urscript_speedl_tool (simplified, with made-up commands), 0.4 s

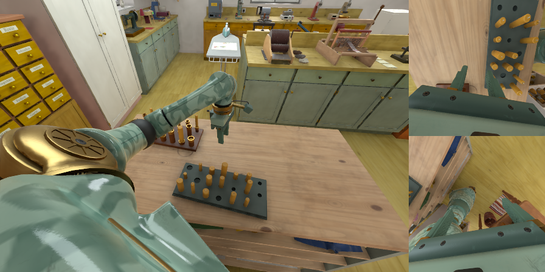R 444 245 -117, -1 100 0, 70 1 -71, 110. L 75 443 454, 10 99 -5, -44 0 -90, 42. Base. Camera 613, 0 70 72, 100 0 0

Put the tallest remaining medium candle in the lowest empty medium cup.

right: speedl(in_tool([0.000, 0.000, 0.000, 0.00, 0.00, 0.00]), a=5)
right: rq_move(0)
left: speedl(in_tool([0.183, 0.121, 0.045, -0.06, -0.14, 0.72]), a=5)
left: rq_move(157)
set_base([0.000, 0.000, 0.000])
